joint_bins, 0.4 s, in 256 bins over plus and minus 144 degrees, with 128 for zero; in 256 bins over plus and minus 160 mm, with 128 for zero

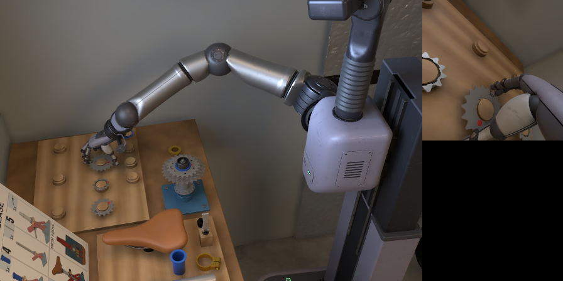R joints 109 32 39 66 -90 -34 56, 672 -247 30, 1 0 -100, 97 -24 1, 81, tips 13 -7 104, 20 86 105, 5 86 105, -8 34 55. Torso joints 699. Base. Camera 466 861 1044, -8 -75 -65, -99 12 -1

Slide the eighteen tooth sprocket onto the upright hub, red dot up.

128 128 128 128 128 128 128 220 128 133 128 128 124 128 128 123 128 128 128 128 128 128 128 128
